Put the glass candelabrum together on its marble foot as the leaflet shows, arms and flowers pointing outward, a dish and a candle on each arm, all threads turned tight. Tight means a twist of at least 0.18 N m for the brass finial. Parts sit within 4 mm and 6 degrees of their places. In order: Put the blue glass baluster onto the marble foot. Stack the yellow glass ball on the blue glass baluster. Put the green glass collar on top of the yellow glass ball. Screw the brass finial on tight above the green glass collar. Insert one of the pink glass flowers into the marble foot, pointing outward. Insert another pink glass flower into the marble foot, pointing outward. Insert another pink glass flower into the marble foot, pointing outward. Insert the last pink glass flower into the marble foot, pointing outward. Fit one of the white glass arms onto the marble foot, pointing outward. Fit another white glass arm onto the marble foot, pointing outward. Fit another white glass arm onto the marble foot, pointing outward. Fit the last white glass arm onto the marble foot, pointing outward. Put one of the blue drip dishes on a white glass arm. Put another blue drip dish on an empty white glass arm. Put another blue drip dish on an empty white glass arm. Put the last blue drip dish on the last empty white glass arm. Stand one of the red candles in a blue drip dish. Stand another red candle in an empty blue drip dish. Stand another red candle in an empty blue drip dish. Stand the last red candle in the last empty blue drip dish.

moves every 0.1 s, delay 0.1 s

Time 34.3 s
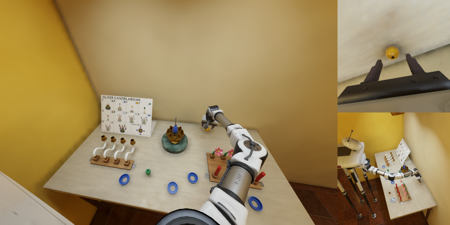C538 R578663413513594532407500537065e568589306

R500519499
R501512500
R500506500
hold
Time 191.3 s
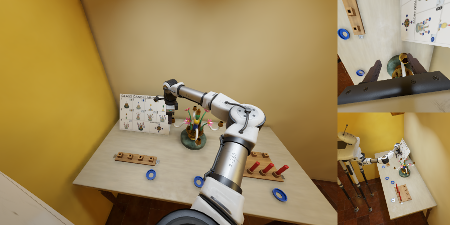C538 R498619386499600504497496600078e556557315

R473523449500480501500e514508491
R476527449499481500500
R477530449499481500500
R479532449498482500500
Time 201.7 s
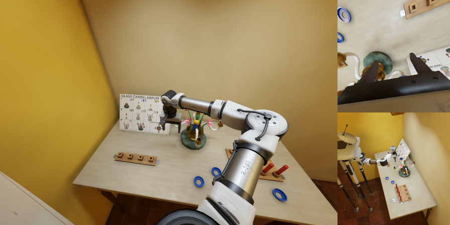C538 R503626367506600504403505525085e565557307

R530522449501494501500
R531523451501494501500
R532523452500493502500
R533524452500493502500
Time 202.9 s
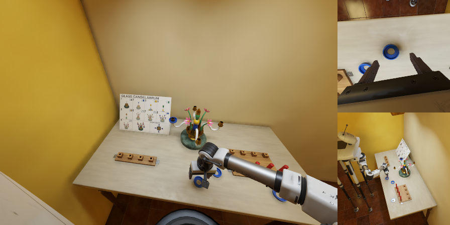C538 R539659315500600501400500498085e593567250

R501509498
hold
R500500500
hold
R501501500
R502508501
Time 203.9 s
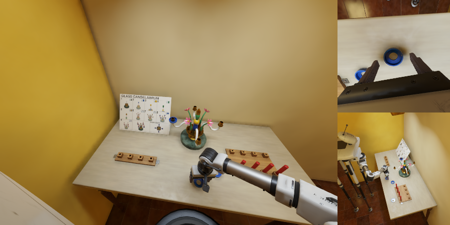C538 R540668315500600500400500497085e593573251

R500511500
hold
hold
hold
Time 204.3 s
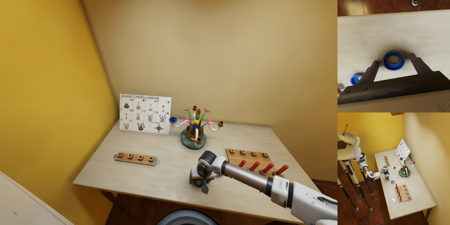C538 R541673315500600500400500497085e593576252

R500500500500500500460
R500500500500500500460
R500500500500500500460
R500500500500500500460
R500500500500500500460
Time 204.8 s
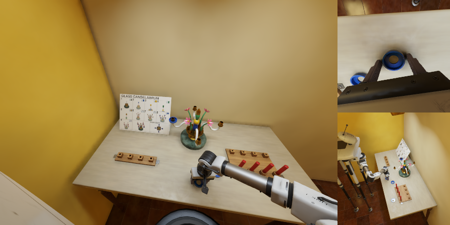C538 R541673315500600500400500497062e593576252

R500500500500500500490
R500500500500500500490
R500500500500500500490
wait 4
R500491500
R501480501
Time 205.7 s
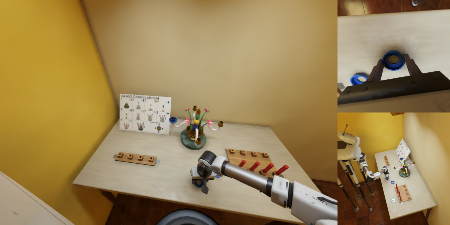C538 R540672315500600500400500497056e593576252

R501468503501498500500e499482493
R501459506502496500500e499477490
R501450512503494500500e497472492
R501444518502493501500
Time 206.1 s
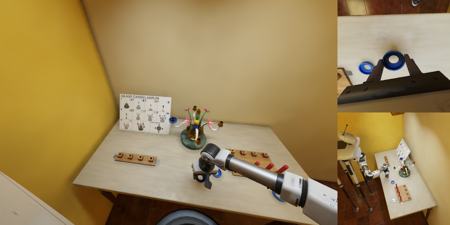C538 R541657317500600503400500494056e593568249

R499442523501491501500
R499443527500490500500
R499445532499489499500
R499449536499488499500
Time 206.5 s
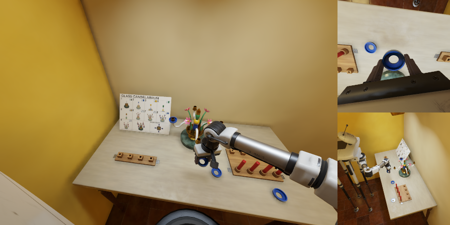C538 R541632327499600504402500480056e590555250

R498458542499488500500
R497468545499489500500
R497484542500491499500
R498499534500493499500
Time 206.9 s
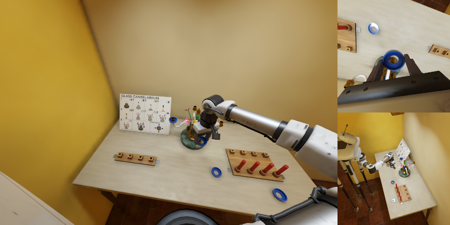C538 R540615345499600502407500464056e586549264

R500509521
R500513509501499500500
R500510503
hold
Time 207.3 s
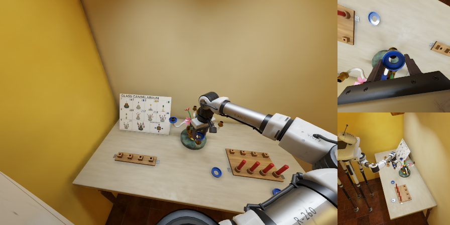C538 R539619352499600502408500460056e585551273

R500500500
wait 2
R501501498
R502503497
R502504497
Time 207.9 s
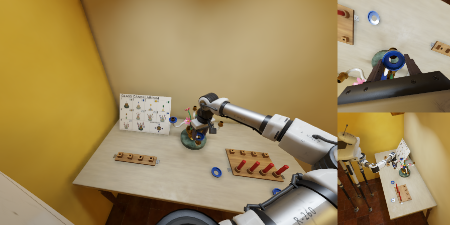C538 R539620352500600503408501460056e585552273

hold
R500502499
R500504500
R500505500
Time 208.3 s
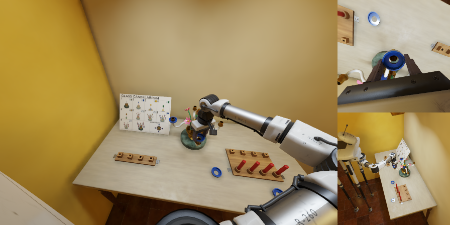C538 R540621351500600503408501460056e585552272

R500506500
R500506500
R500506501
R500506501
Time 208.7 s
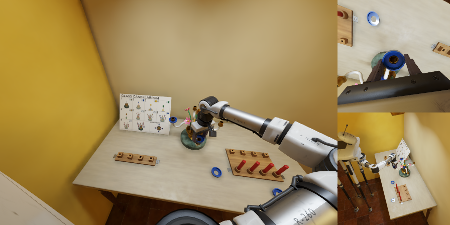C538 R540623351500600503408501460056e585553272

R500506500
R500505500
R500505501
R500505501
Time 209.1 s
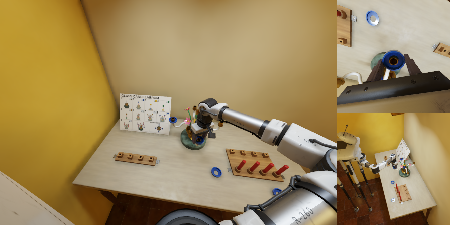C538 R540626352500600503408501460056e586555273

R500506501
R500505501
hold
R500500500
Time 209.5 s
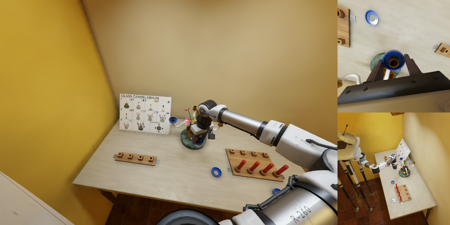C538 R540628352500600502408501460056e586556273

hold
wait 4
R500500501500500500518
hold
hold
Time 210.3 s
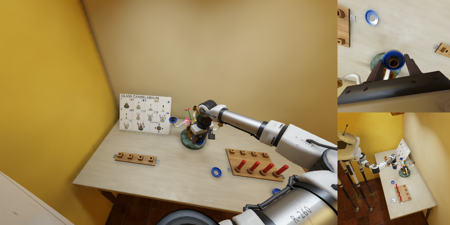C538 R540628352500600503408501460058e586556273

hold
hold
hold
R500490500
R502481498500499500511
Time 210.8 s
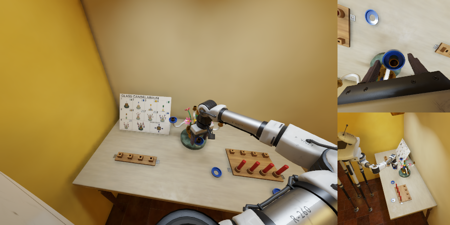C538 R540628352500600503408501460074e586556273

R508481489499495500500
R515490479499492501500
R524512470498488501500
R530532466498486501500
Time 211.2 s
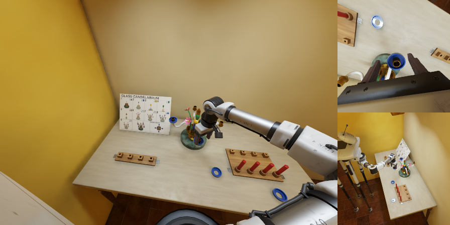C538 R545622346499600502412500452078e587553267

R534545469499486500500
R535548474499487500500
R534549477500488499500
R531547481501490499500
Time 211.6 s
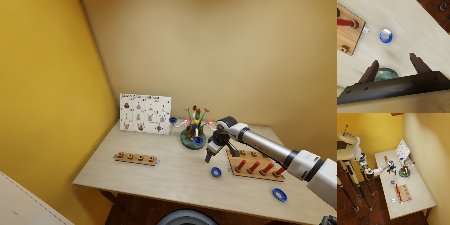C538 R559641333498600499424498435085e592562252

R524542486501493499500
R516536491500495499500
R507527495
R503519498
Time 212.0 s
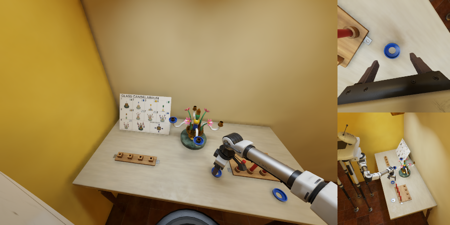C538 R568658327500600500431500428085e593571245

R501510500
hold
R500500500
hold
R500501500
R502507500
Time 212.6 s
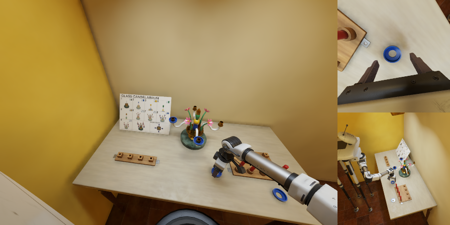C538 R569662327500600500431500428085e593574245

R503514501
R502518501500499499500
R501519500
R501515500
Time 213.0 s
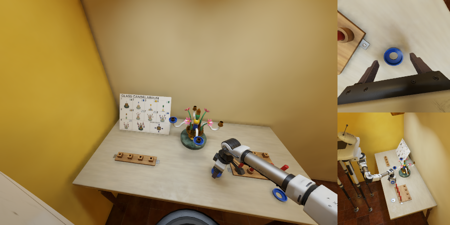C538 R569667327501600500431500428085e593576247

R501511500
hold
hold
hold
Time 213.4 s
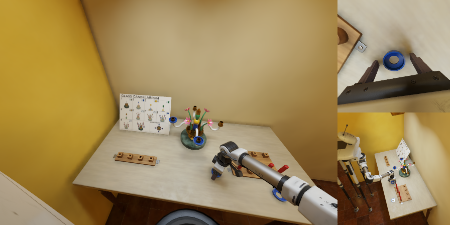C538 R570672327501600500431501427085e593579247

R500500500500500500460
R500500500500500500460
R500500500500500500460
hold
R500500500500500500460
R500500500500500500460
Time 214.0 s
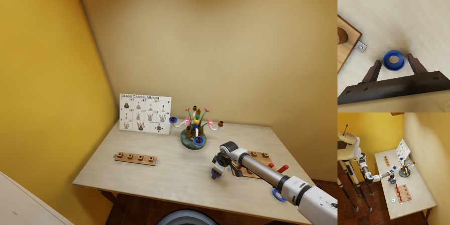C538 R570672327501600500431501427065e593579247

R500500500500500500490
R500500500500500500490
R500500500500500500490
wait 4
R500491500
R501480502
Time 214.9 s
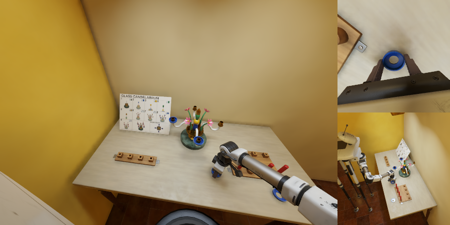C538 R570672327501600500431501427056e593579247

R503469509501498501500
R506462516502497502500e500485499
R510456525503495502500e499486505
R512452532504493502500
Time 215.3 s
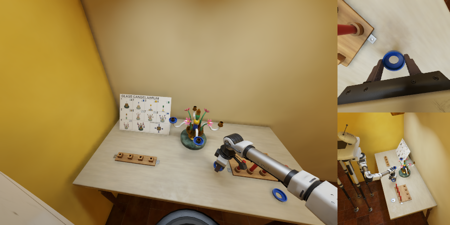C538 R572658332499600502434501425056e593574247

R511451538503492502500
R511451541502491501500
R510454542501491500500
R510455544501491499500
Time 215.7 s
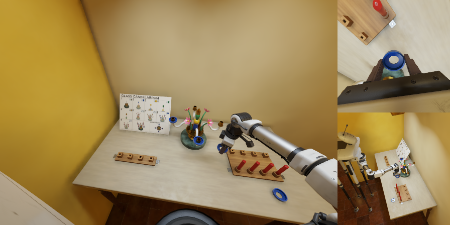C538 R576636348496600506443503418056e592566255

R510458546500491499500
R510461548499491499500
R509469550498492499500
R509477550498492498500
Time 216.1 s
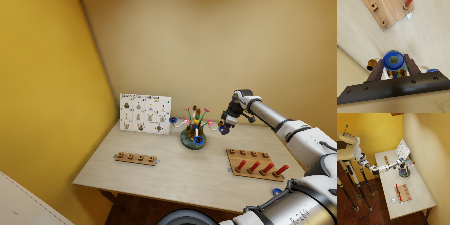C538 R581619368496600504455502411056e587561273

R508491543498493498500
R506503533499495499500
R504512520499497499500
R503515509
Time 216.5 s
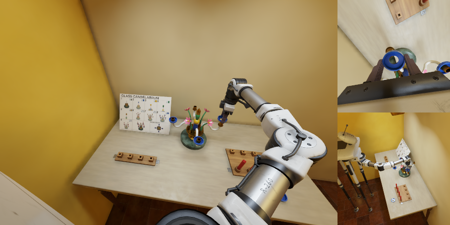C538 R583616385497600501463499407056e577561293

R502511502
hold
R500500500
hold
R500500500
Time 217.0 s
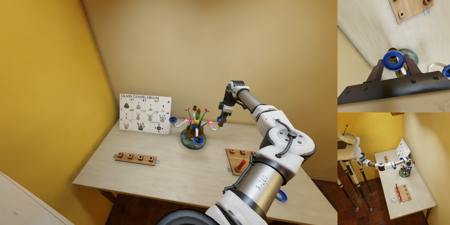C538 R584619386498600500464500407056e576563296

R502501499
R504502499
R505503499
R503503500
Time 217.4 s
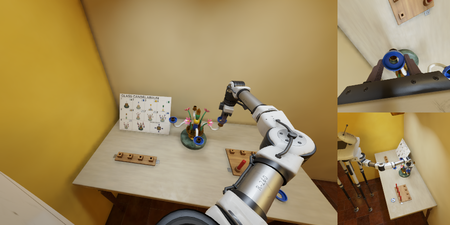C538 R585620386498600500464500407056e576564296

R501502500
R500503500
R500505500
R500506500
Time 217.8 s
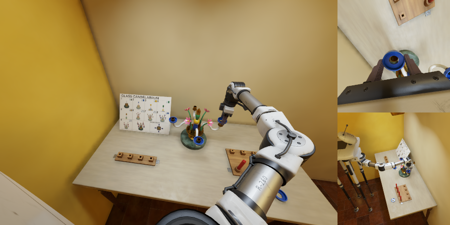C538 R585621386498600500464500407056e576564296

R500506500
R500506499
R500506500
R500506500
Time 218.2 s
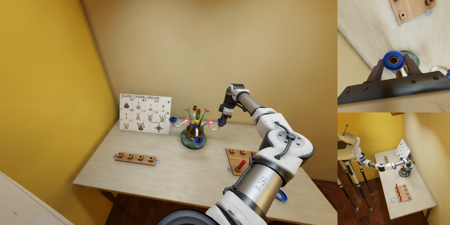C538 R585624386498600500464499407056e576565296

R499505500
R499505500
R499505500
R499506500
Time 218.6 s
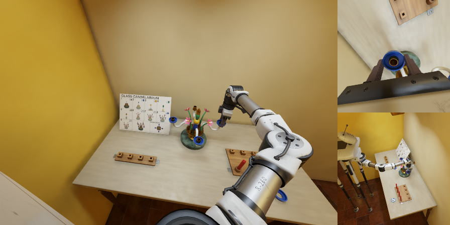C538 R585626386498600500464500407056e577567296

R500505500
R500503500
hold
hold
R499501500500500500518
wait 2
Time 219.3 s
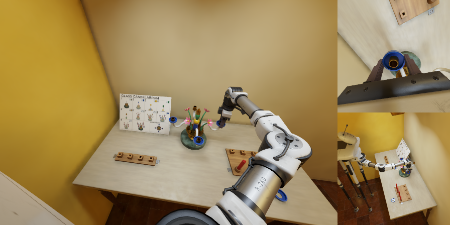C538 R585628386498600500463500407056e577568296

hold
hold
hold
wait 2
R501492500
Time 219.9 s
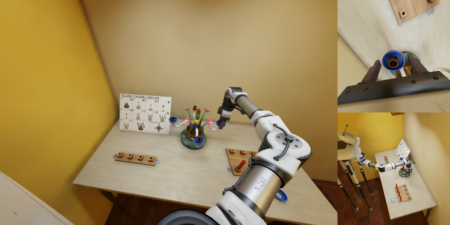C538 R585628386498600500464500407074e577568296

R501483500
R500474500
R500471500
R500475500
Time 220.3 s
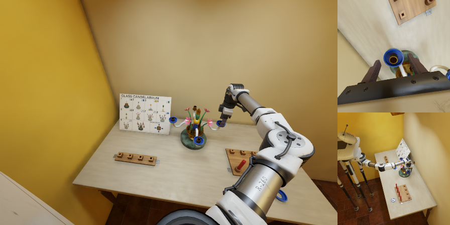C538 R585622386498600500464500407074e576565296

R500482501
R500491501
hold
hold
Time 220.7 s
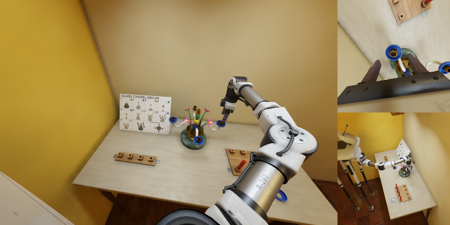C538 R585614386498600500464500407074e575561296

B501500500
B509503500
B523507500
B538512500
B548515500
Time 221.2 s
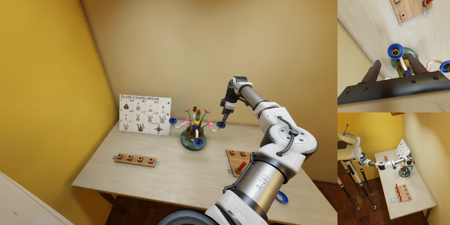C538 R585613386498600501463500407074e575561297

R500502501 B549515500
B543513499
B530509499
B514504500
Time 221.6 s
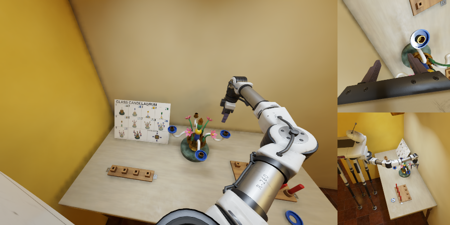C538 R585614386498600500464499407074e575561295

hold
hold
hold
hold
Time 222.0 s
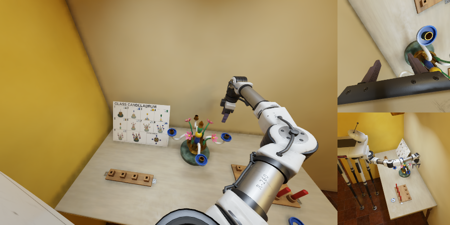C538 R585613386498600500464500407074e575561296

hold
hold
R502493494500499500511
R504488487500498500500
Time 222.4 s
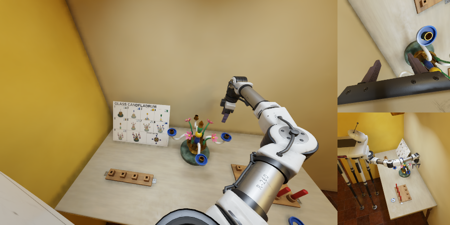C538 R585614386498600500464500407074e575561296

R509490473501497500500
R513496460501495500500
R517503449500493501500
R519507442500492501500
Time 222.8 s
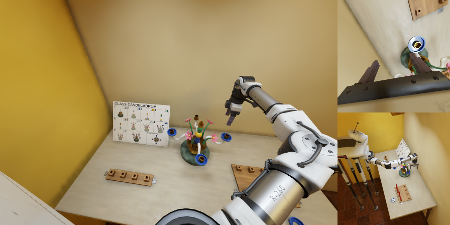C538 R588610375498600501468501405085e582558284

R520510439500492501500
R520511438501492501500
R520513438501491501500
R520514438500491501500
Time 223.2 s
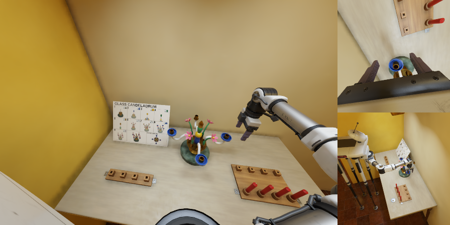C538 R596614350498600502480502402085e590558259

R520514439500492501500
R521514439500492500500
R521514440500491500500
R521515441500491501500
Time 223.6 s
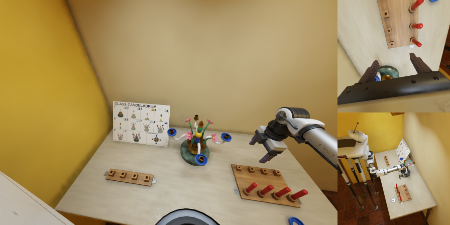C538 R605620324497600503492503400085e591562233

R522517441500492501500
R523520442500492500500
R524522444499492500500
R526526447499492500500
